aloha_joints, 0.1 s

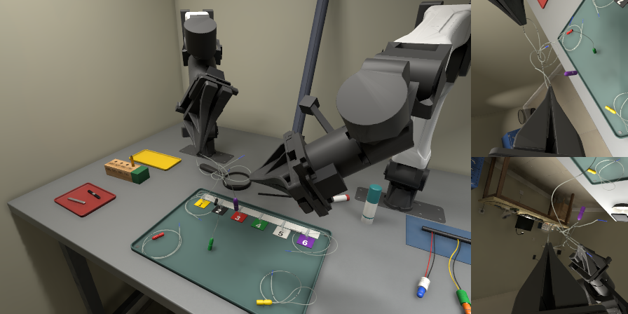R joints 38 -9 112 15 89 -28, 411 -53 220, 69 55 -46, -72 56 -41, 1. L joints 13 10 94 36 47 58, 431 69 210, 31 -77 -57, -33 47 -82, 0. Camera 751 217 422, -77 -44 -46, -49 87 -1
[0.223, 0.182, 1.639, 0.629, 0.824, 1.012, 0.00, 0.656, -0.163, 1.958, 0.253, 1.556, -0.486, 0.01]

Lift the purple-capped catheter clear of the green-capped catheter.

[0.216, 0.180, 1.642, 0.618, 0.824, 0.980, 0.00, 0.647, -0.172, 1.956, 0.261, 1.556, -0.450, 0.00]
